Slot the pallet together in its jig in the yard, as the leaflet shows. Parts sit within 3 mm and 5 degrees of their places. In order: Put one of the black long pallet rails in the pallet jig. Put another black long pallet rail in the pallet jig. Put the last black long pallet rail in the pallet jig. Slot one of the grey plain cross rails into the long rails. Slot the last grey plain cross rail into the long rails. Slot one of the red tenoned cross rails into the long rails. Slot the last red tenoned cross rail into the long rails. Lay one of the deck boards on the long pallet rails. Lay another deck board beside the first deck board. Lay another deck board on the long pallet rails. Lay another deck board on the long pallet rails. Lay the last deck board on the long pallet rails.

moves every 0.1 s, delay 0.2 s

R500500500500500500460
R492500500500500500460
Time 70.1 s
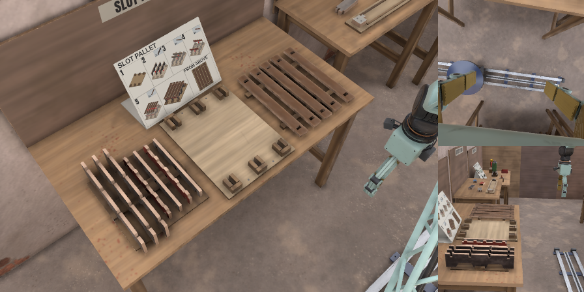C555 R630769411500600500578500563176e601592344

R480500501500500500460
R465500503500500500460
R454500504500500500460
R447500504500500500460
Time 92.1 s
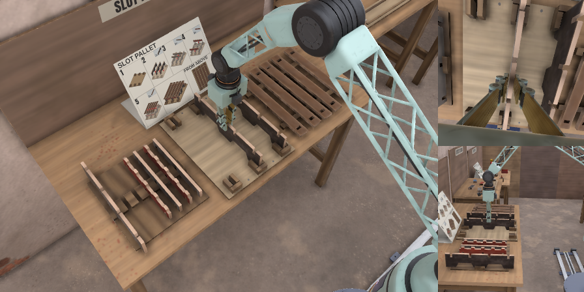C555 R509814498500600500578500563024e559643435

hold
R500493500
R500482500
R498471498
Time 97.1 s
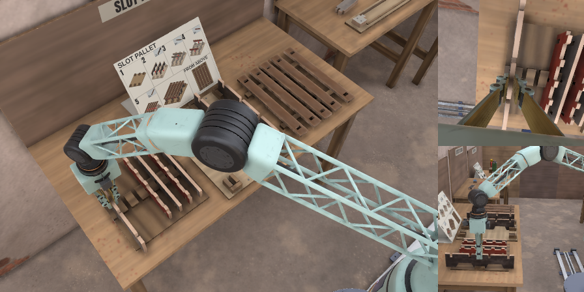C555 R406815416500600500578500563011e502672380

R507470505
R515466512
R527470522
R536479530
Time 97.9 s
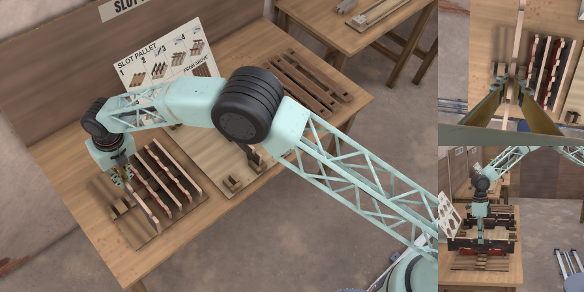C555 R426798432499600500578501563011e517649389

R542499535
R542499534
R541499534
R541499535
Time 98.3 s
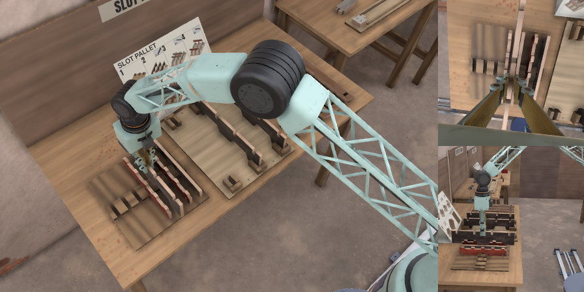C555 R445798447499600500578501563011e527642398

R541500535
R541499534
R542501534
R542504534
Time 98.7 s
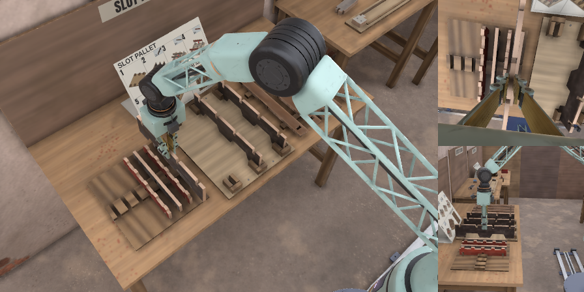C555 R461797460499600499578501563011e537638408

R539507533
R535509530
R524513520
R512515510
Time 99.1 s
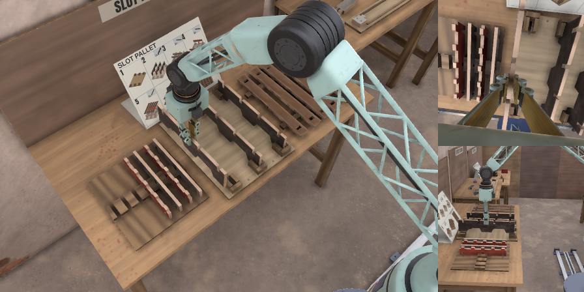C555 R478800474499600499578501563011e546637417

R503510503
hold
hold
hold
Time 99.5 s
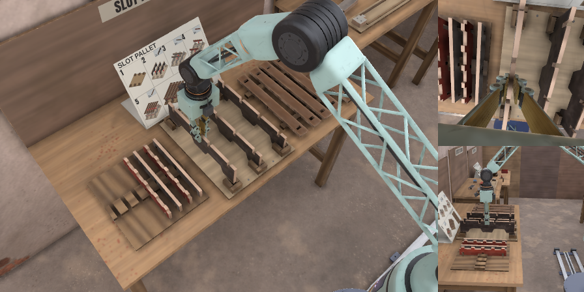C555 R484805478500600500578500563011e546639420

R500506500
R500511500
R499515500
R500513500
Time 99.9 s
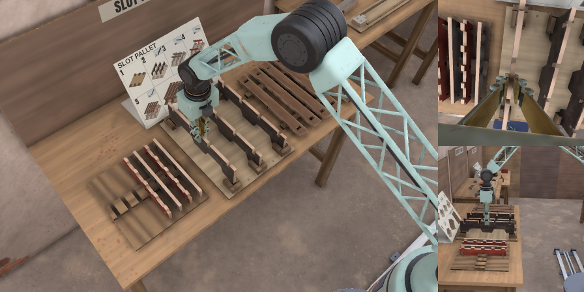C555 R484808478500600500578500563011e545640420

R500512500
R500512500
R500507500
hold
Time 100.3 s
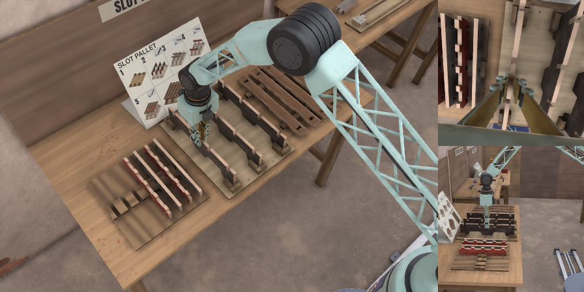C555 R483814478500600500578500563011e543644422

hold
hold
R500500500500500500512
hold
hold
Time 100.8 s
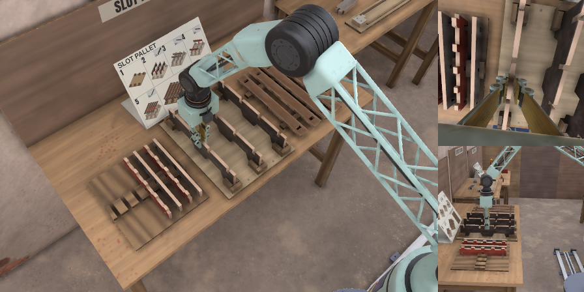C555 R483814478500600500578500563011e543645422

hold
hold
hold
R500493500
R500482500
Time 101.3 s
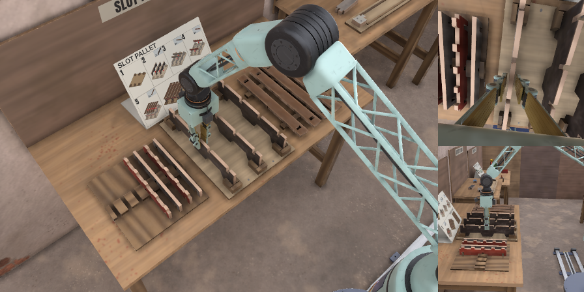C555 R483814478500600500578500563024e543645422

R499475498
R497476495
R490483486
R481490474
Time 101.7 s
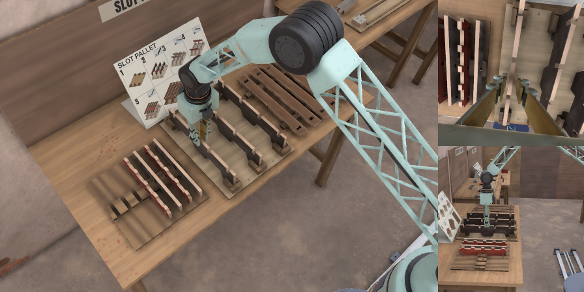C555 R483805477500600500578500563024e545639419

R474500463500500500500
R471507458
R474515461
R477525468
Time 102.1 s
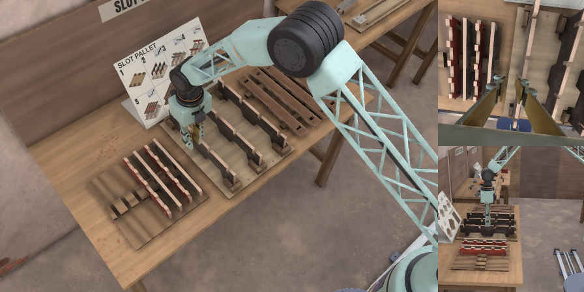C555 R473804463500600500578500562024e539637410

R485530478
R493527489
R498517497
R500508500
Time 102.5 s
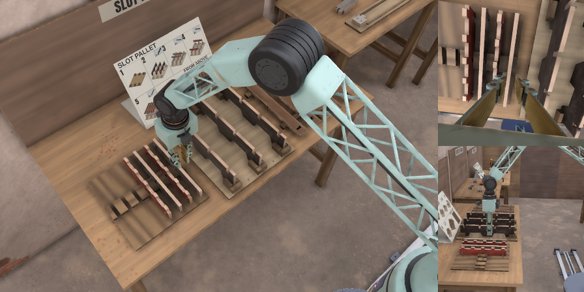C555 R465815453501600501578499562024e531644406

hold
hold
hold
R500509501
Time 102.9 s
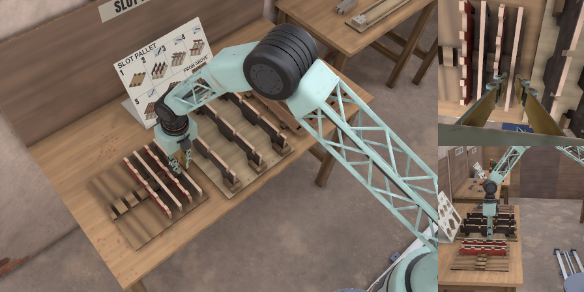C555 R465817453500600500578500563024e531645407

R500518501
R499523500
R500518499
R500509500
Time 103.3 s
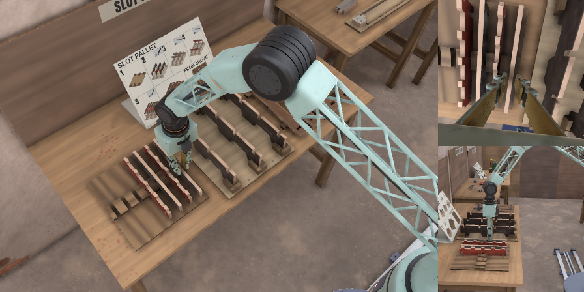C555 R465822453500600500578500563024e529650409

hold
hold
R500500500500500500476
hold
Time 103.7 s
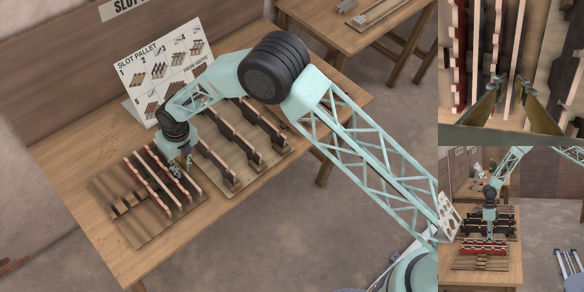C555 R465825453500600500578500563024e528651409

hold
hold
hold
hold
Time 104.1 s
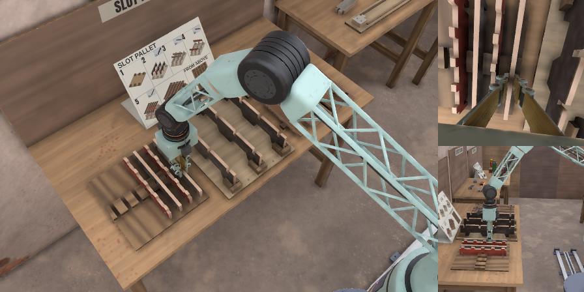C555 R465826453500600500578500563011e528651409

R500499500
R500490500
R500480500500501500500
R501471500500505500500
R501468502500509500500
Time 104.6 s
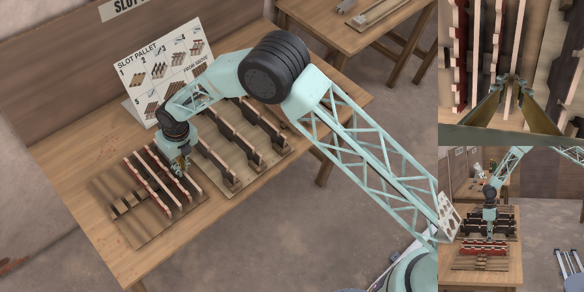C555 R465822453500600500578500562011e529648408

R502468503500514499500
R502469506499517499500
R504471508499518500500
R506472511500518500500
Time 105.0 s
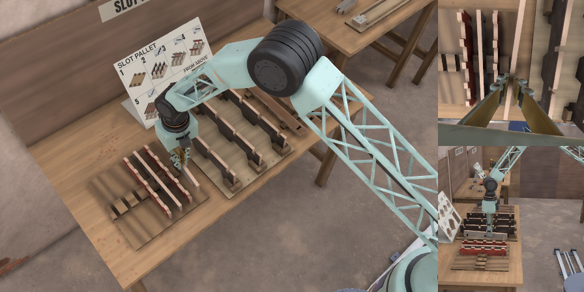C555 R466810454500600500587500548011e534639406

R508475515500519500500
R510479519500519499500
R512484522499518499500
R513490525500518500500
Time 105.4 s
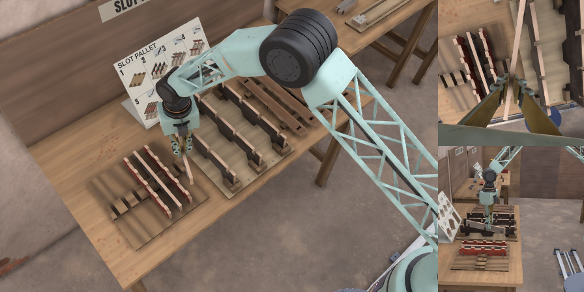C555 R469798460499600500598501522011e540634407

R514496528500518500500
R515498527501518500500
R515500527501518500500
R514500527501518500500
